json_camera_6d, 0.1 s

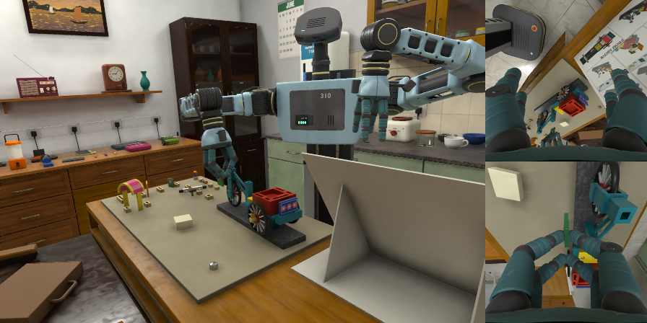R -59 35 918, 18 98 3, 84 -17 51, 0, tips 18 -7 131, 19 9 131, -19 6 130, -19 -5 130. L 307 -73 767, -3 97 24, -18 24 -95, 112, tips 19 66 131, 19 -66 131, -19 -66 131, -19 66 131. Base. Camera 404, -6 -97 -23
{"right": {"position": [-0.059, 0.035, 0.918], "rotation": [-0.509, 0.072, 0.858, 0.841, -0.172, 0.514], "gripper": 0.000, "thumb": [0.018, -0.007, 0.131], "index": [0.019, 0.009, 0.131], "middle": [-0.019, 0.006, 0.130], "ring": [-0.019, -0.005, 0.130]}, "left": {"position": [0.307, -0.073, 0.767], "rotation": [0.983, 0.070, -0.170, -0.182, 0.236, -0.955], "gripper": 0.112, "thumb": [0.019, 0.066, 0.131], "index": [0.019, -0.066, 0.131], "middle": [-0.019, -0.066, 0.131], "ring": [-0.019, 0.066, 0.131]}, "base": [0.000, 0.000, 0.000]}

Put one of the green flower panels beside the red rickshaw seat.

{"right": {"position": [-0.014, 0.030, 0.863], "rotation": [-0.502, 0.076, 0.861, 0.846, -0.165, 0.507], "gripper": 0.000, "thumb": [0.018, 0.003, 0.126], "index": [0.019, -0.007, 0.123], "middle": [-0.019, -0.007, 0.123], "ring": [-0.019, 0.007, 0.123]}, "left": {"position": [0.307, -0.073, 0.767], "rotation": [0.983, 0.070, -0.170, -0.182, 0.236, -0.955], "gripper": 0.112, "thumb": [0.019, 0.066, 0.131], "index": [0.019, -0.066, 0.131], "middle": [-0.019, -0.066, 0.131], "ring": [-0.019, 0.066, 0.131]}, "base": [0.000, 0.000, 0.000]}
